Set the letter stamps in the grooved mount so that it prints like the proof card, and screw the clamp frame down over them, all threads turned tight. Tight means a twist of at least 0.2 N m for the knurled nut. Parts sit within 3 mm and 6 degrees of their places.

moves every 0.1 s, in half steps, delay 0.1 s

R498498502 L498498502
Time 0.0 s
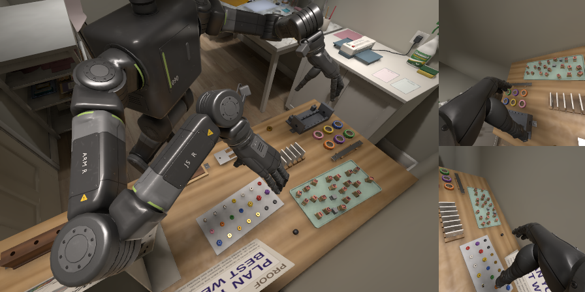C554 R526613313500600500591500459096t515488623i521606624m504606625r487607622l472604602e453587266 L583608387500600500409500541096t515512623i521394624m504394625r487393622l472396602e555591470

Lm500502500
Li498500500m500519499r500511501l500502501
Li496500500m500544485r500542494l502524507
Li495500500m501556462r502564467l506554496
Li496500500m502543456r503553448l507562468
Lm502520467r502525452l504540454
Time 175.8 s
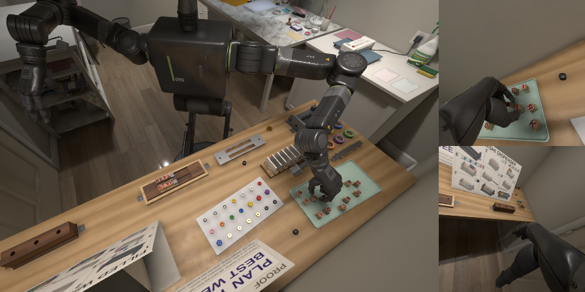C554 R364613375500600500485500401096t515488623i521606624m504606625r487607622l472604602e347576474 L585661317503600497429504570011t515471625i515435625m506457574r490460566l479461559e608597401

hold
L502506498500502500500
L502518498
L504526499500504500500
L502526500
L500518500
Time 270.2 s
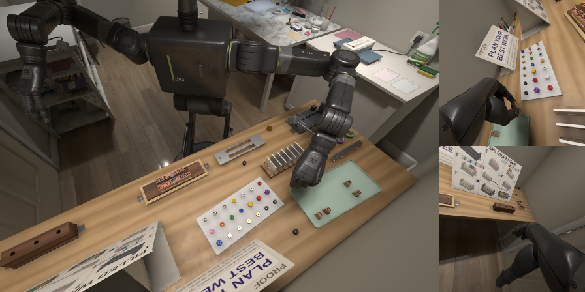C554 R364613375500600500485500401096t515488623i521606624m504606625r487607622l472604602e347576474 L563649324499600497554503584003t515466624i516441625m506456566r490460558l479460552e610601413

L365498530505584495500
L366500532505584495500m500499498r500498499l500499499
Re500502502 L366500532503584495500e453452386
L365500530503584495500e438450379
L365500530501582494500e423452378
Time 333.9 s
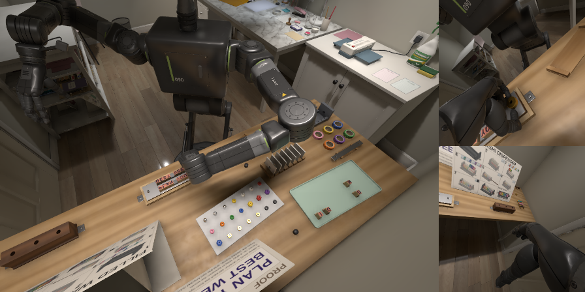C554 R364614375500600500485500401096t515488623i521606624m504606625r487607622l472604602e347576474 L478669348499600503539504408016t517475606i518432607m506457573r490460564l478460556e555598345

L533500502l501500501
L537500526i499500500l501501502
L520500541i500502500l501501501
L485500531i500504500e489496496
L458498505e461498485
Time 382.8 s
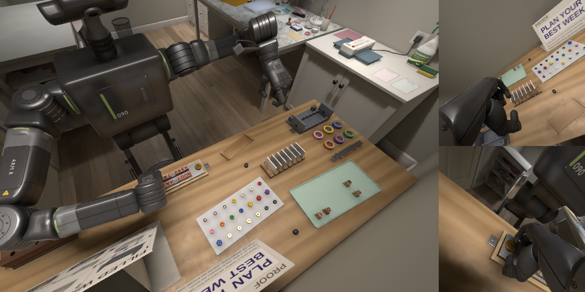C554 R440669324499600503450496587016t518526606i517570608m506544574r490540566l479539559e384616279 L544614382500600500445500584017t517476607i517431607m506456574r490460566l479461559e530605470

R453500500
R460500471
R484500456
R517500473
R544500498
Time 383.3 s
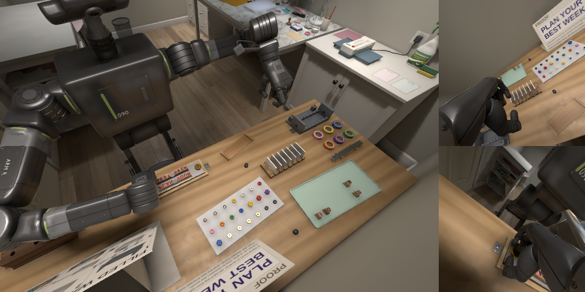C554 R435669321499600503450496587016t517525606i517569608m506544574r490540566l479539559e379615278 L544614381500600500445500584017t517476607i517431607m506456574r490460566l479461559e530604470

R537500528
R513500540e523500502
R476500527
R451500501
R460500471t499500500
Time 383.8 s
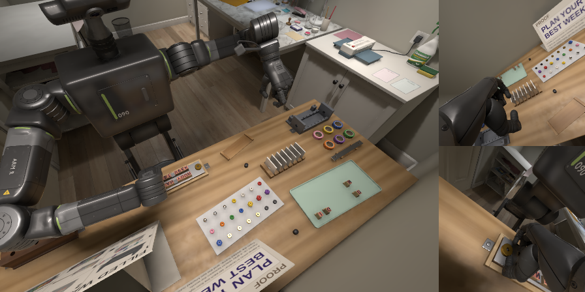C554 R438669327499600503450497587016t517525606i517569608m506544574r490540566l479539559e384616279 L544614382500600500445500584017t517476607i517431607m506456574r490460566l479461559e530605470

R484500458t502501500
R517500473
R545500500t502501500
R537500528t501500500
R514500542
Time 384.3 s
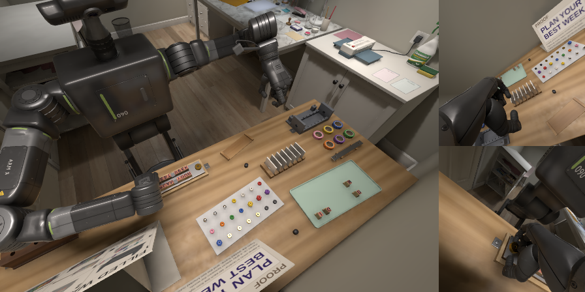C554 R439669322498600504450496586017t518525606i517571608m506544574r490540566l479539559e382615278 L543614381500600500445501584017t517476607i517431607m506456574r490460566l479461559e530605470

R478500526
R453500498e458492493
R454500482t499500501
R467500486t502500500
R482500499t504501500
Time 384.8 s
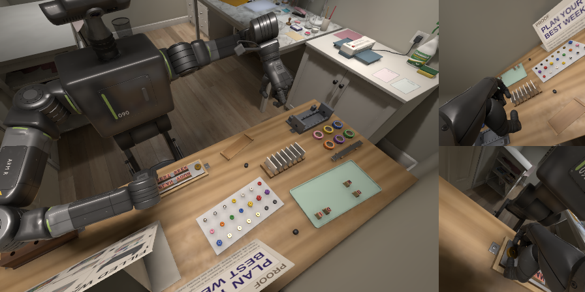C554 R436669325499600503450497587017t514524607i517569608m506544574r490540566l479539559e380615278 L544614381500600500445500584017t517476607i517431607m506456574r490460566l479461559e531604470

Rt503502499
hold
hold
R507500484
R521500470
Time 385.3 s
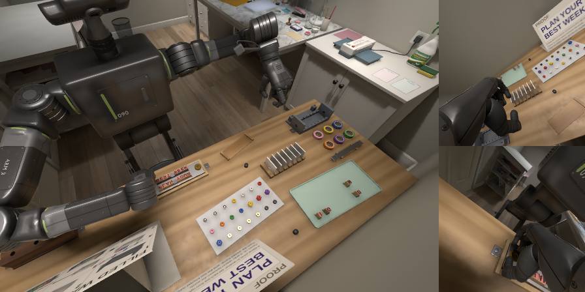C554 R434669324499600503450497587017t518524606i517569608m506544574r490540566l479539559e378615278 L544614381500600500445500584017t517476607i517431607m506456574r490460566l479461559e530605470

R537500481t500502500
R545500510
R528500534t499500500
R501500538t499499500
R464500517
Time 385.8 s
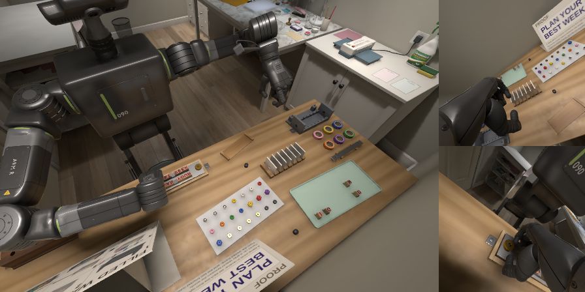C554 R441669325498600503450496587015t518526606i517569608m506544574r490540566l479539559e385616279 L544614382500600500445500584017t517476607i517431607m506456574r490460566l479461559e530605470

R451498488e452490492
R469498463
R495500458
R529500481
R545500510
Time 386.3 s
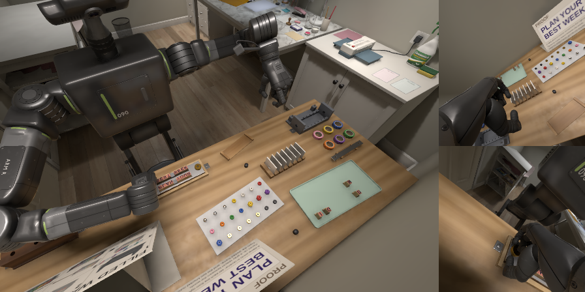C554 R436669321499600503450496587016t517525606i517569608m506544574r490540566l479539559e379615278 L543614381500600500445500584017t517476607i517431607m506456574r490460566l479461559e531604470

R531500535
R501500538
R467500518
R451500488e454492492
R469498463
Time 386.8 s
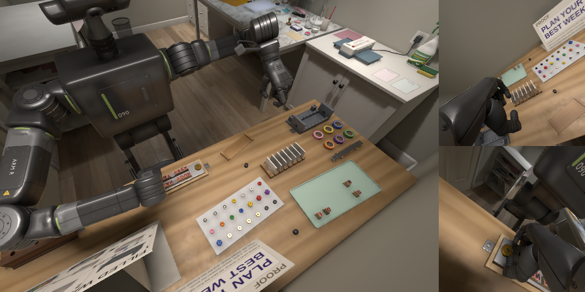C554 R438669326499600503450497587017t514524606i517569608m506544574r490540566l479539559e384616279 L544614382500600500445500584017t517476607i517431607m506456574r490460566l479461559e530605470

R495500458t504501500
R529500481t503501500
R545500512
R531500535
R501500540
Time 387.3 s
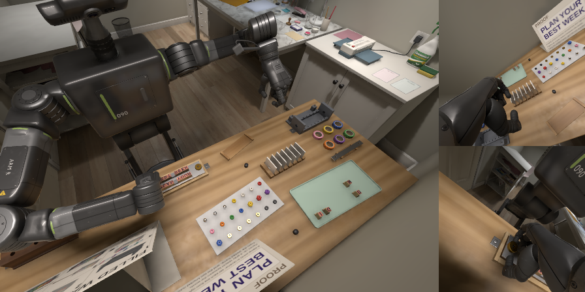C554 R438669322498600504450496586017t518525606i517572608m506544574r490540566l479539559e383615278 L543614381500600500445501584017t517476607i517431607m506456574r490460566l479461559e530605470

R465500519
R451500488e454490494
R469500461
R494500456
R529500481t504502500
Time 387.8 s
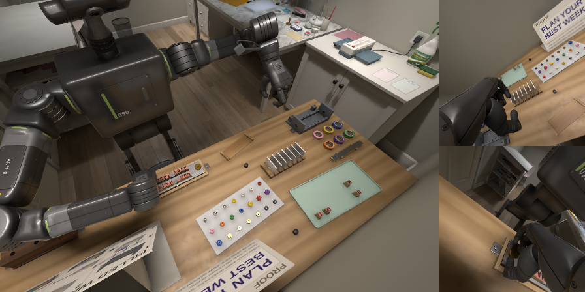C554 R435669323499600503450496586016t516525606i517569608m506544574r490540566l479539559e380615278 L544614381500600500445500584017t517476607i517431607m506456574r490460566l479461559e531604470

R545500510t502500500
R531500535
R501500538t499499500
R467500518
R451500488
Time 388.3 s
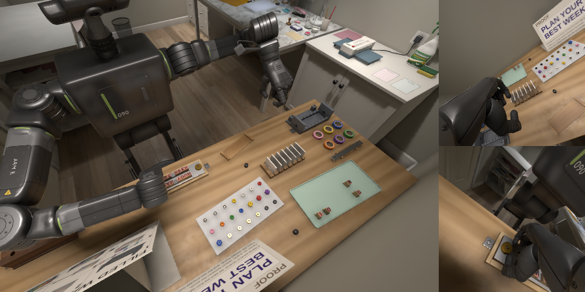C554 R439669327498600503450496587016t518525606i517569608m506544574r490540566l479539559e385616279 L544614382500600500445500584017t517476607i517431607m506456574r490460566l479461559e530605470

R469500463e466488494
R495500460
R531500480t502502500
R545500510
R531500535
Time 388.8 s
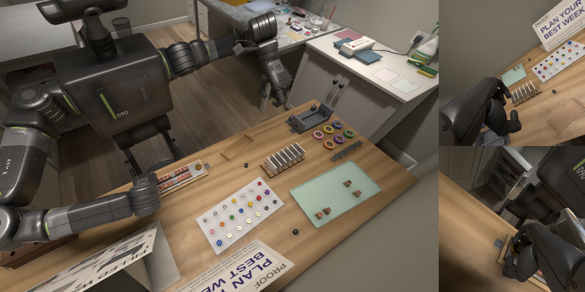C554 R437669321498600504450496586017t518525606i517572608m506544574r490540566l479539559e381615278 L543614381500600500445500584017t517476607i517431607m506456574r490460566l479461559e530604470

R499500539
R465500519
R451500486
R469500463
R495500460e493490497
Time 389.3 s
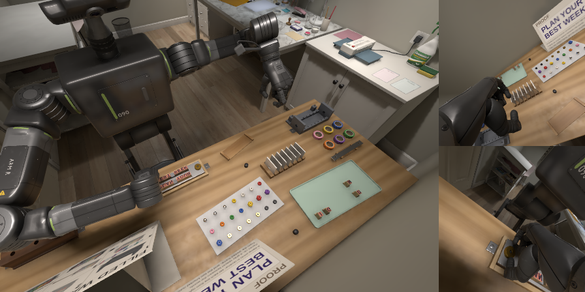C554 R436669325499600503450497587018t514523607i517569608m506544574r490540566l479539559e381616278 L544614382500600500445500584017t517476607i517431607m506456574r490460566l479461559e530604470

R529500483
R545500510t502500500
R528500534t500499500
R501500538
R464500517
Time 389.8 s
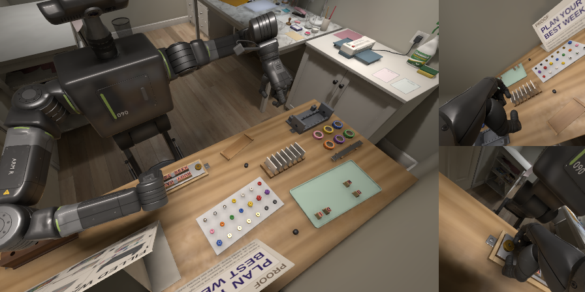C554 R440669324499600503450496587016t518526606i517570608m506544574r490540566l479539559e385615279 L544614382500600500445500584017t517476607i517431607m506456574r490460566l479461559e530605470

R450500491t499500500
R458500481
hold
Rt505502499
Rt506503499
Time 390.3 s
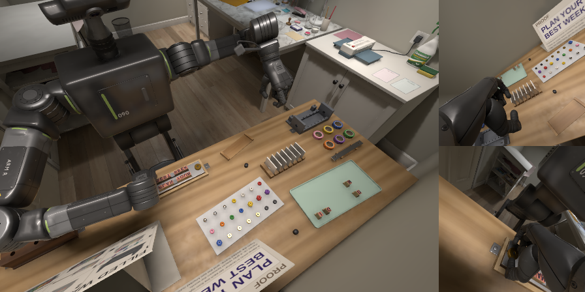C554 R435669324499600503450497587018t512523607i517569608m506544574r490540566l479539559e379616278 L544614381500600500445500584017t517476607i517431607m506456574r490460566l479461559e531604470

Rt507503499
R493500493t507504498
R504500475t508504498e504492497
R524500475t505504498
R546498496t500500501
R539498526t497499501
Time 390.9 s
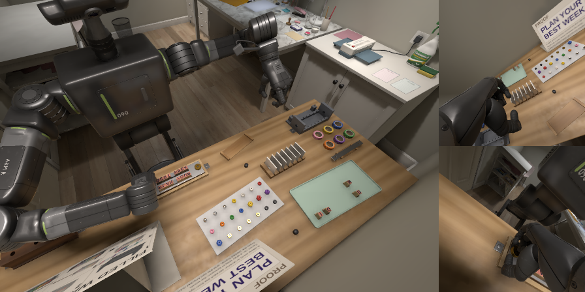C554 R435669321499600503450496587015t520526605i517569608m506544574r490540566l479539559e380615278 L543614381500600500445500584017t517476607i517431607m506456574r490460566l479461559e531605470

R515500540
R479500530t498499500
R454500502t499499500
R460498481500482500500
R487498482500446502500e539488503
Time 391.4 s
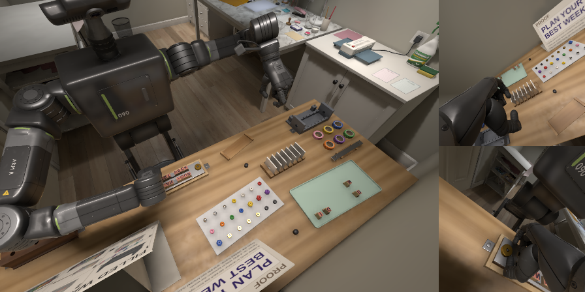C554 R439669327499600503450497587016t516525607i517569608m506544574r490540566l479539559e383616278 L544614382500600499445500584017t517476607i517431607m506456574r490460566l479461559e531605470

R504498489500414502500t507501499e587478511
R509498496500400500500t506502499e604448514
R504498499500420500500t503501500e581438512
R502498500498456500500t502500500
Rt500499500
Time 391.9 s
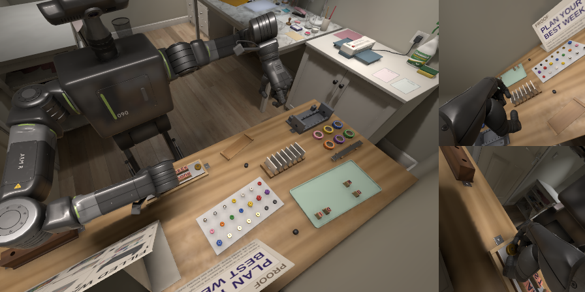C554 R437669324497600502410497544016t517525606i517569608m506544574r490540566l479539559e397608280 L544614381500600500445500584017t517476607i517431607m506456574r490460566l479461559e530604470

R498500498500498500500
Rt499500500
R498498498t499503500i500497500
Rt500505500i501495500
hold
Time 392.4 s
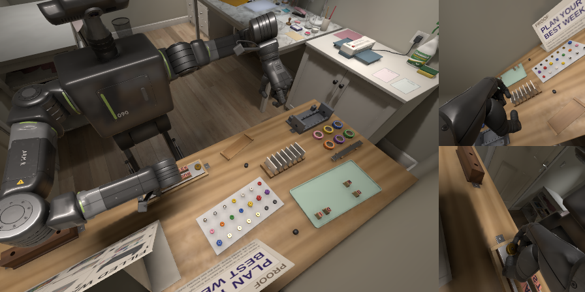C554 R437669324497600502407496538016t517525606i517569608m506544574r490540566l479539559e399606281 L544614381500600500445500584017t517476607i517431607m506456574r490460566l479461559e530604470

Ri500500499
Rt500500499i500497498
Rt501507497i502490495m500500498r500500498l500500498
Rt501514494i503483492m500500497r500500497
Rt501516493i503483491m500500497l501500497
R498500500500504500500t501517492i503482491m500500497r500500497
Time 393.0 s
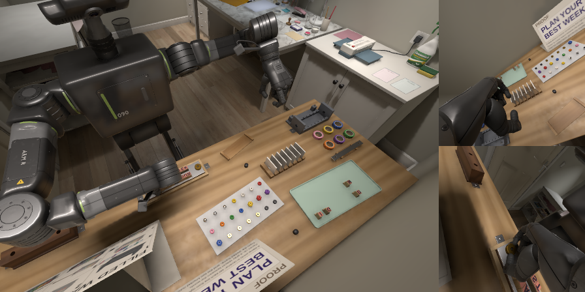C554 R437669324497600502408496538010t517529606i518565607m506544572r490540563l479539558e399606280 L544614382500600500445500584017t517476607i517431607m506456574r490460566l479461559e530604470

R500500500500526500500t502518492m500500497r500500497l501501497
R500500500500550500500m500500497
R500500498502568500500m500500497r500500497l500500498e451504486
R500500498502572500500m500500497l500500498
R500500498500572500500m500500497r500501497l500500498
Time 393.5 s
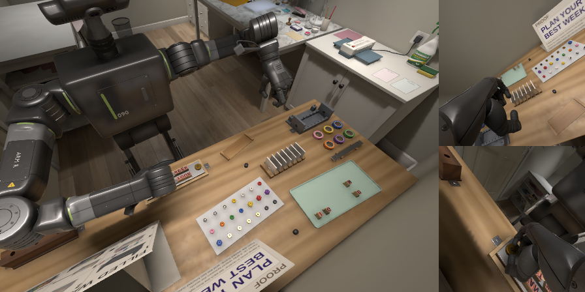C554 R437669324498600502424497565009t514530606i518564608m506544567r490540560l479540554e394607279 L544614381500600500445500584017t517476607i517431607m506456574r490460566l479461559e530605470

R498500498500566500500
R498500498502546500500t507517491m500501497l500501498
R498502498502522500500
Rt509518491r500501499
hold
